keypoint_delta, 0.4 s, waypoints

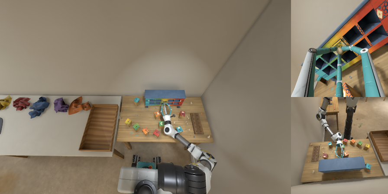R 200 1056 605, -4 2 100, 29 96 -1, 16, tips 0 -14 198, 13 7 198, -13 7 198. Base. Camera 2041, 0 84 55, 100 0 0

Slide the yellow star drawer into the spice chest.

R501499515504516499495487499t500518494i476487490m527484486 B500500500
